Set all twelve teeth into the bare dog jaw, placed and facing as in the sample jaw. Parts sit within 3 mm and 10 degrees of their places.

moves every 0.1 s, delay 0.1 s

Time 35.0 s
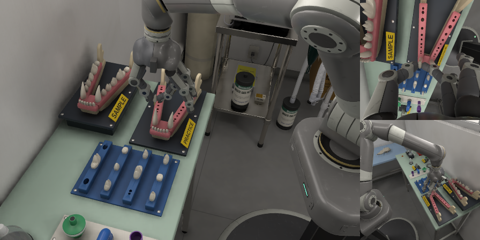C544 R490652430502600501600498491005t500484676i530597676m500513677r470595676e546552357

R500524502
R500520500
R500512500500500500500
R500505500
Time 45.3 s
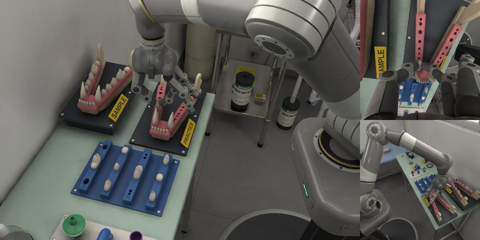C544 R491662437507600500599493492005t500484676i530606672m500513678r470595676e539557361

R500500500
R499502501500499500500
R499504501501499500500
R500505501
R501505500
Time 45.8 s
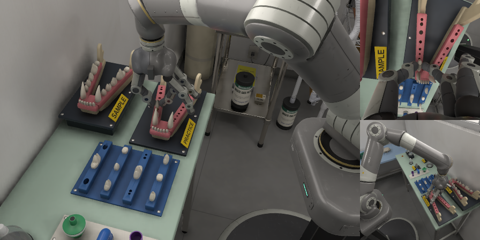C544 R491663437506600501600494493005t500484676i530606672m500513678r470595676e539557361

R500505500
R500505500
R500504500
R500504500
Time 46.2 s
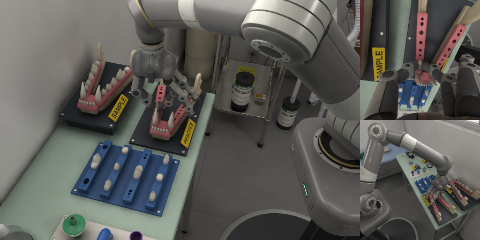C544 R491666437507600501600494493005t500484676i530606672m500513678r470595676e538558361

R500505500
R500504500
hold
hold
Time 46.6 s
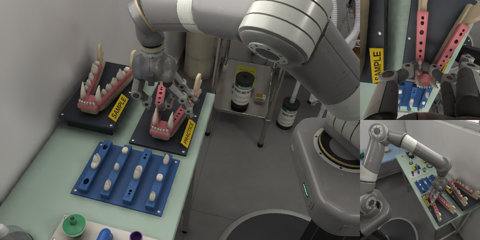C544 R491667437506600501600494493005t500484676i530606672m500513678r470595676e537559361

Re501497504
Re506490511
Re510485516
Re512484519
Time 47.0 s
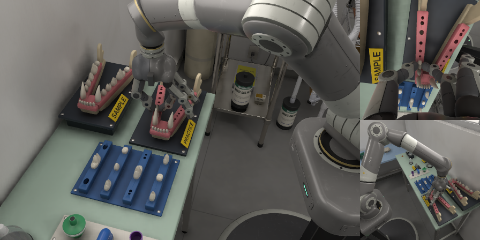C544 R491667437507600501600494493005t500484676i530606672m500513678r470595676e540555365

Re512485520
R500500500e511487519
Re510488519
Re510489519
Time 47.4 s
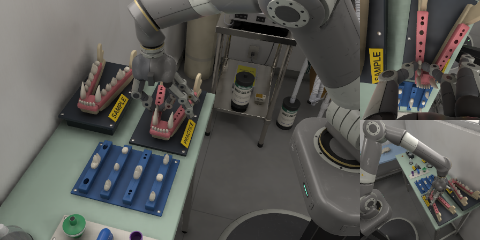C544 R491667437507600501600494493005t500484676i530606672m500513678r470595676e545549373

Re510490519
Rt500507497i500502499m500488495e509492518
Rt500503499i500501500m500496498e507494513
Rt500499500m500501500
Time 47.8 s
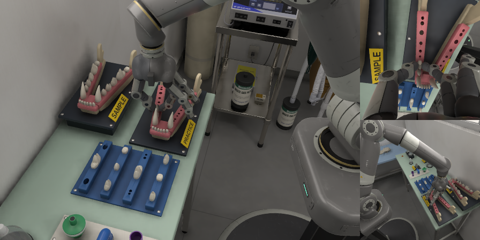C544 R491667437506600501600494493006t500484676i530607671m500513678r470595676e549545381

Rt500498500m500502500
Rt500497500m500503500
R500499500t500496500m500504500
R500496500t500494500i500509494m500505500r500513494
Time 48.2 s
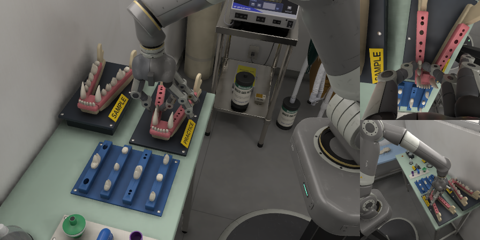C544 R491667437506600501600494493012t500481676i530605672m500517678r470595676e549545381

R500489500t500496500i500511492r500517491
R500482500i500509494r500520488
R501479499501498502500i500512491r500516489
R501480498502495505500r500512491
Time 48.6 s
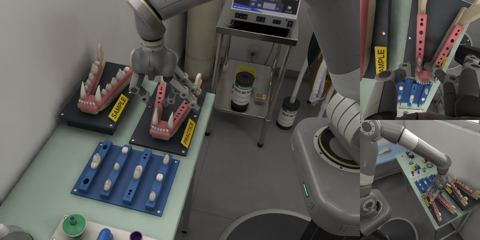C544 R491660437505600502600495494019t500478676i530616665m500520678r470617664e553542381

R503486493504487509500i500507494r500508494
R504492489506477512500i500505495
R505496484508467513500r500502498
R505499480510460512500
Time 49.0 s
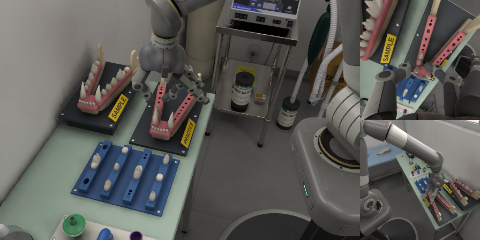C544 R492656432486599509595511528019t500477676i530623658m500520678r470623659e571534383

R505500477511456508500r500502498
R505500478512456504500r500504497
R504500478512456501500
R504501478512456498500r500502498
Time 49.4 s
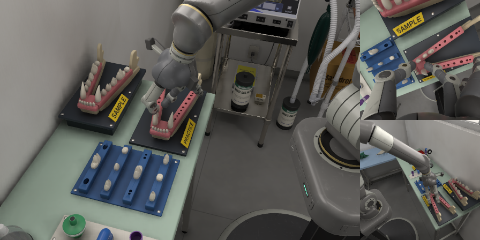C544 R494656422471595511555507583019t500477676i530624657m500521678r470624657e587530388

R504500478512456497500
R504500478512456497500
R504500479512456498500
R504500479512456498500
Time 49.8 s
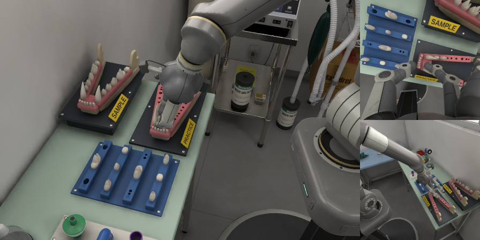C544 R495656413468594509490488599019t500477676i530624657m500521678r470625657e593529390

R504500478512456496500
R503500478511457493500
R503503480509459491500
R502505482508462489500
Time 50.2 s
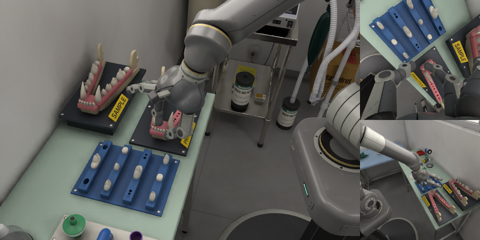C544 R497657403472596505431477568019t500477676i530624657m500521678r470625657e593529389

R501512484506466488500
R501523486503471486500
R500530490501479488500
R499531495500488491500
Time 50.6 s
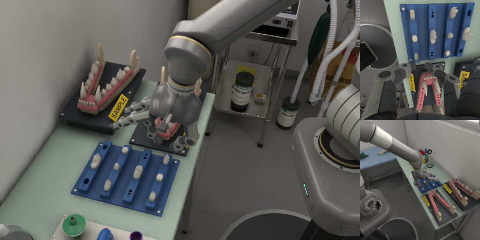C544 R498666397489599502405489530019t500477676i530624657m500521678r470625657e578531382

R500525498500495495500
R500515499
R501506500
R501502501
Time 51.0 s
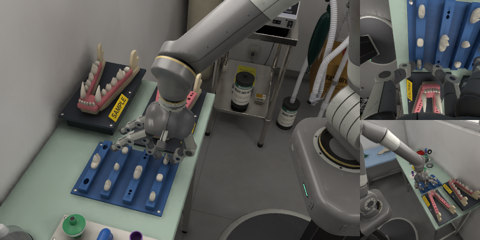C544 R498673396494600502404494526019t500477676i530624657m500521678r470625657e570534379

hold
hold
hold
R500501500500499500500t500505500m500495500
hold
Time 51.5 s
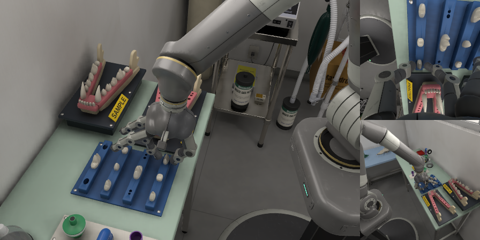C544 R498674397494600502404493526019t500478676i530624657m500520678r470625657e570534380

Rt500505500m500495500
Rt500505500m500495500
Rt500505500m500495500
Rt500505500m500495500
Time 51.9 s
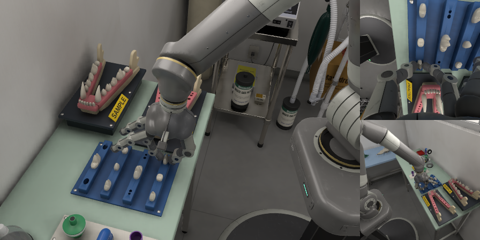C544 R498674397494600502403493525008t500483676i530624657m500515678r470625657e570534380

Rt500503499i500499501m500495498r500499501
Rt500506497i500496503m500490495r500494505
Rt500509495i500493506m500485492r500493506
Ri500492506m500486494r500493506
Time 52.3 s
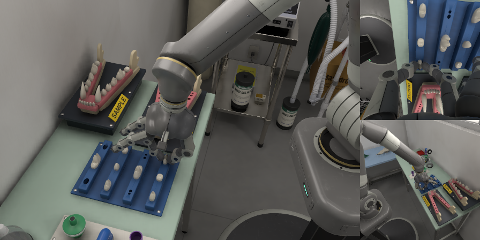C544 R498674397494600502403493525005t500484676i530621660m500513678r470620661e570534379

R501496500t500510496i500492506m500486494r500492506
R500491501i500492506r500492506
R500478501i500492505r500492506
R500465500500501500500i500492505r500492505
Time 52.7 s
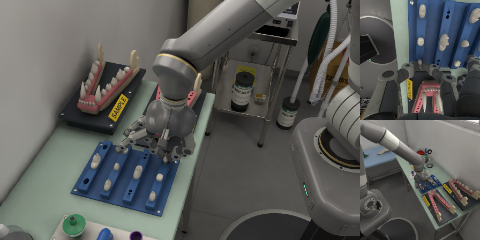C544 R498669397493600502403493525004t500485676i530611667m500513678r470612668e574533381

R501459500500502502500i500492505r500492505
R500460503500505505500i500493504
R500471508499514509500i500493504r500494503
R500484513498523512500i500493504
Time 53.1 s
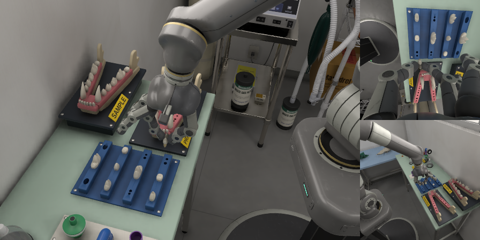C544 R498653398485599502408486536004t500485676i530602672m500513678r470603673e590529387

R499494517496531513500r500496502
R499498521494537512500i500494503r500495502
R498500523491541510500
R497500524489543509500
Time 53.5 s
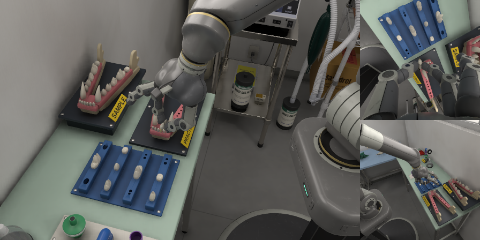C544 R497651407470595505443478579004t500485676i530595676m500513678r470597675e598528391

R497501525489545506500r500498501
R497500526488545503500
R496500526487544502500
R496500526488544502500
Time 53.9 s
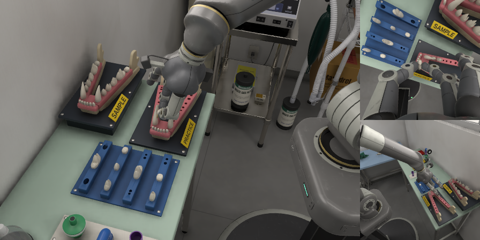C544 R495651419469595508508494599004t500485676i530594676m500513678r470595676e595529391

R497500526489545503500
R496500525489545503500
R496500526489545501500
R496500526488545499500
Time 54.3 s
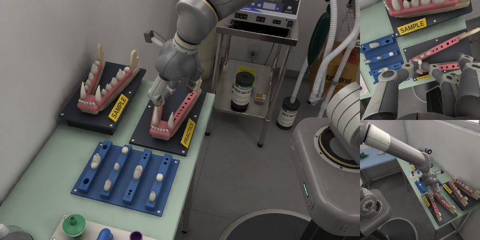C544 R494651430474596511570511571004t500485676i530594676m500513678r470595676e587530390

R495501525488544495500e462508491
R495503526489543491500
R494510521491538488500
R496517518492531486500
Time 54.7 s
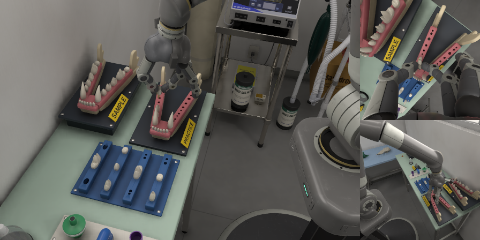C544 R492653441493600506599507512004t500485676i530594676m500513678r470595676e567535386

R497519512494519489500
R498519506496509493500
R500514502498503496500
R500508501
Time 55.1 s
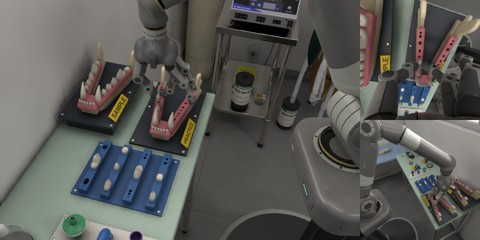C544 R491661444507600500599493492004t500485676i530594676m500513678r470595676e551543387

R500503499
hold
hold
hold
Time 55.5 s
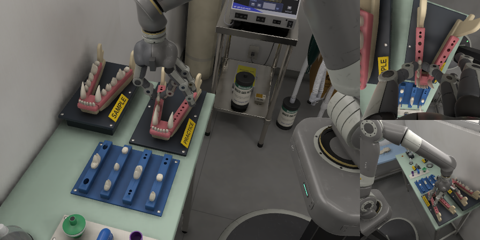C544 R491662444506600500600494492004t500485676i530594676m500513678r470595676e550544386

R500501500
R500502500501500500500
R500503500
R500504499
R500505500
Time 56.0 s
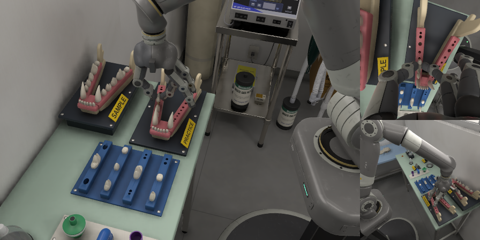C544 R491663444506600501600494492004t500485676i530594676m500513678r470595676e550544386

R500505500
R500505500
R500505500
R500505500
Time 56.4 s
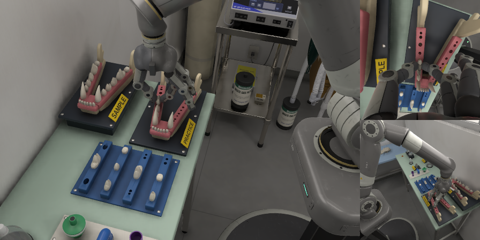C544 R491665444507600501599494492004t500485676i530594676m500513678r470595676e549545386

R500505499
R500504499
hold
hold
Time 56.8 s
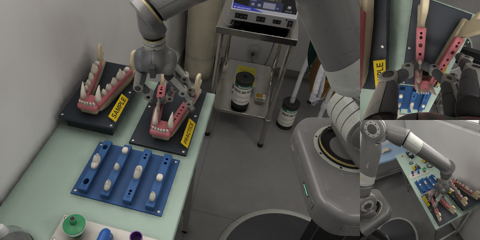C544 R491667444506600501600494492004t500485676i530594676m500513678r470595676e548545386

hold
Rt500506498m500492497
R500501499t500501500m500498500
Rt500499500m500501500
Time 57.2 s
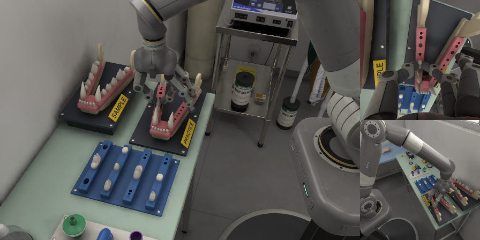C544 R491667444506600501600494492005t500484676i530594676m500513678r470595676e548545386

Rt500497500m500502500
R500498499t500496500m500503500
R500494500t500494500i500506497m500506500r500505497
R500486501t500494500i500518491m500506500r500516491
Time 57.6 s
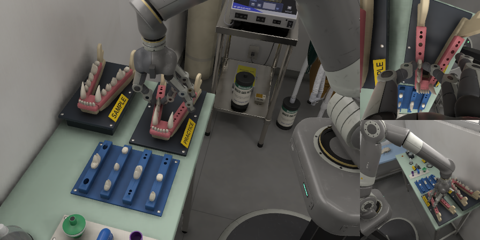C544 R491666444506600501600494492013t500480676i530595676m500517678r470596676e549545386

R500479500501500501500t500496500i500520489r500517491
R500475497502500504500i500518488r500516490
R501476493503501507500i500512491r500514489
R499483481504501511500i500510492r500511491
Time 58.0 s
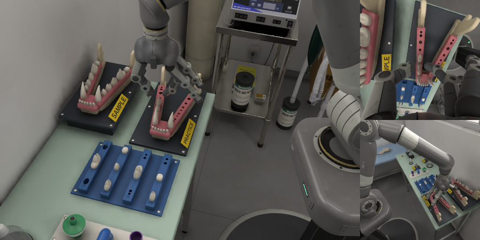C544 R491656442500600503600500492021t500476676i530618662m500521678r470616664e558539385

R496491468505502514500r500508493
R493497454504504515500i500503497
R491499445501505515500r500502498
R490500441498505510500
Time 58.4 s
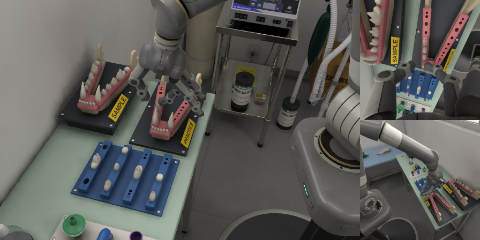C544 R488654423479597509597522487021t500476676i530624658m500521678r470624657e577532382

R489501440495505503500
R487506441493504494500
R487513443492504488500
R488523452494504484500
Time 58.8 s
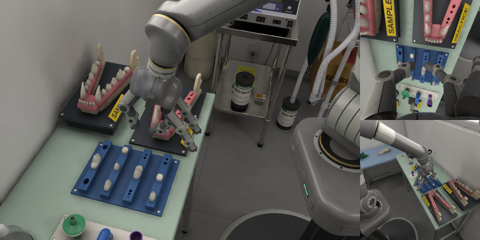C544 R483656397484599502596516478021t500476676i530624657m500521678r470624657e574534375

R490532463496503483500
R493534478497502486500
R497531490498501491500
R500520498499500496500e481512498
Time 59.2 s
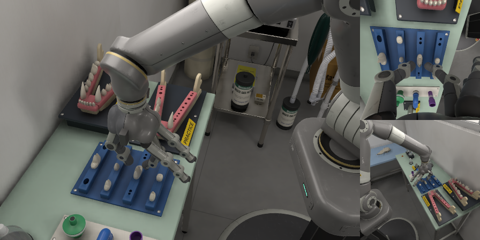C544 R481670386505600499597494474021t500476676i530624657m500521678r470624657e555544364

R500510500
R500504501
R500502500
hold
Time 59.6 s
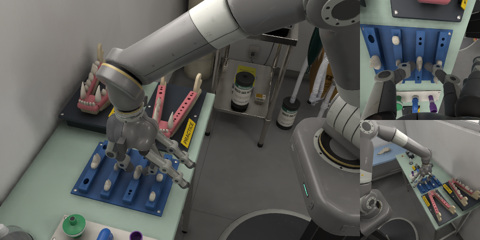C544 R481673386506600499597494475021t500476676i530624657m500521678r470624657e553545364

hold
R500501500t500505500m500496500
R500502500m500495500
Rt500505500m500495500
Rt500505500m500495500
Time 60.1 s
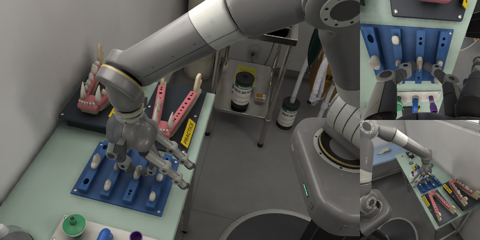C544 R481674386506600498597494475013t500481676i530624657m500517678r470624657e553546364

Rt500505500m500495500
Rt500501500m500499500
Rt500503498i500499501m500494497r500500501
Rt500507497i500493506m500488495r500497503
Rt500510496m500485494r500493506
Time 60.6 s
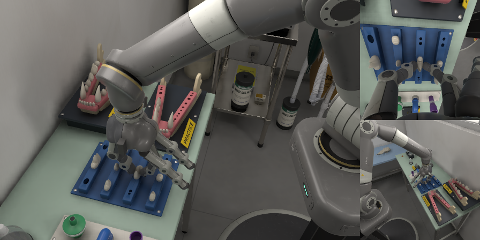C544 R481674386506600498597494475009t500482676i530624658m500515678r470625656e553546364

R500499500i500492506r500493506
R500496500t500510496i500492506r500492506
R500491500i500492506r500492506
R500479500i500492505r500492506
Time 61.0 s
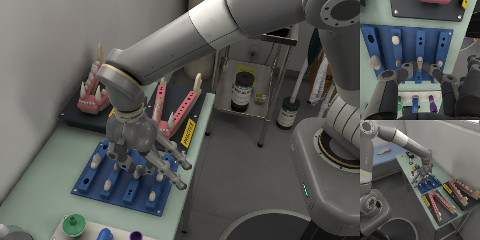C544 R481672386506600499597494475007t500483676i530614665m500514678r470616664e554545364

R500467500i500492505m500486494r500492505
R501461502500500502500i500492505r500492505
R502463507500500505500i500492505r500492505
R505475517501499510500i500492504r500492505
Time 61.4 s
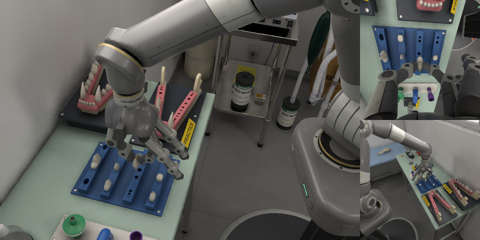C544 R481658386503600498597496475007t500483676i530604672m500514678r470606671e564539368

R508487530502498514500r500493504
R510495542503497515500i500496502
R511499551505496514500i500496501
R511500556507496510500
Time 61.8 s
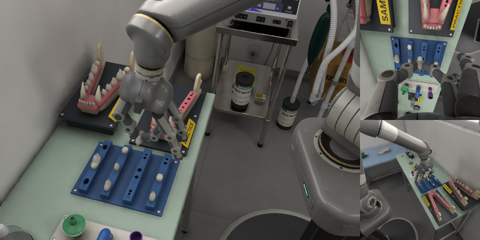C544 R484653402483599501596517479007t500483676i530597675m500514678r470599675e578532379

R511500557507497506500
R510500557506497500500
R510500557504497494500
R509502557501496489500
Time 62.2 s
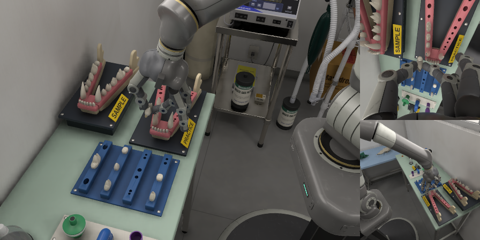C544 R488653427477597509596524486007t500483676i530594676m500514678r470598675e576532383

R508504555498496486500
R506509547496497485500
R504514536495498486500
R502516522495499489500
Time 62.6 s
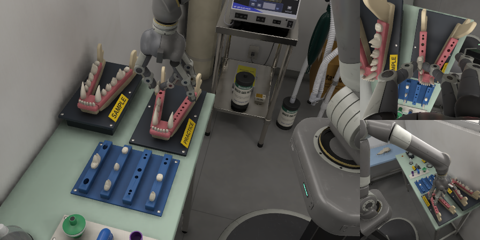C544 R492656449497600504600503491007t500483676i530594676m500514678r470598675e554541388

R501515510497500493500
R501510503499500497500
R500504500
R500501500
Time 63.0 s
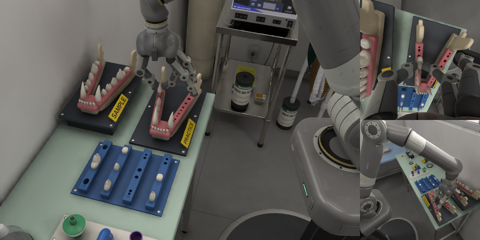C544 R492661453507600500599493492007t500483676i530594676m500514678r470598675e547546390

hold
hold
hold
R500501500500499500500
R499502499500497499500
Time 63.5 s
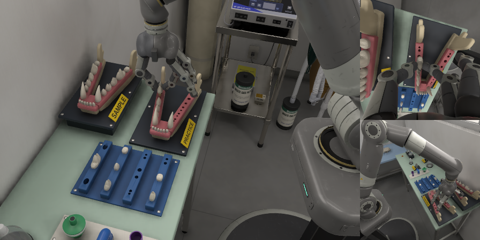C544 R492662453507600500599493492007t500483676i530594676m500514678r470598675e547546390

R499503499500497498500
R499504500
R500505500
R501505500
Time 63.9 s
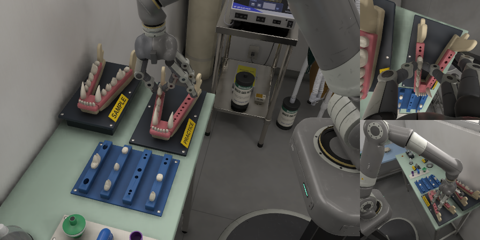C544 R492663453508600500600492495007t500483676i530594676m500514678r470598675e546547390

R501505500
R500505500
R500505501
R500505500
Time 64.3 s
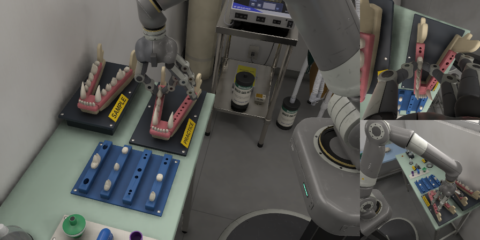C544 R492666453508600500600492495007t500483676i530594676m500514678r470598675e545548390

R500503500
R500501500
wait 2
R500501500t500505498m500493497
Rt500500499m500499500
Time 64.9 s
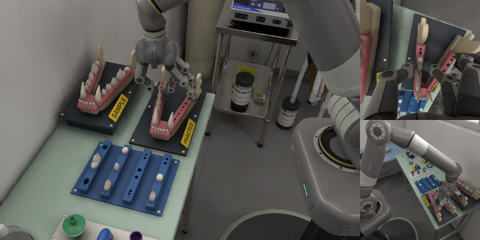C544 R492667453508600500600492495007t500483676i530594676m500514678r470598675e544548390

Rt500498500m500501500
R500499500t500497500m500502500
R500496500t500496500m500504500
R500491500t500494500i500509496m500506500r500507496
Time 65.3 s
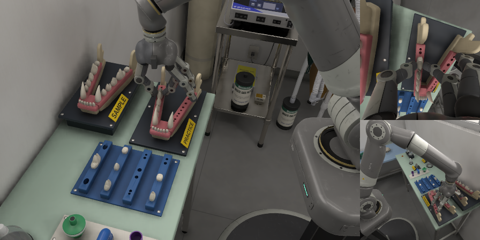C544 R492666453508600500600492495012t500481676i530594676m500516678r470598675e544548390

R500478500t500496500i500519490r500515491
R500465500500500501500t500497500r500520487
R500459497502500503500i500518488r500515489
R498461493504500506500i500514490r500512491
